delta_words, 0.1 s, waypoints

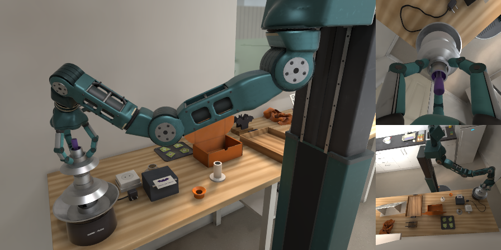R -342 327 638, 0 100 1, 68 1 -73, 45, tips 0 -31 152, 28 16 152, -26 15 152. Base. Camera 1387, -1 36 93, 100 3 0

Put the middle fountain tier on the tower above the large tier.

R down 16 tipaway 0 close 15t500511496i487489494m513494495 B500500500
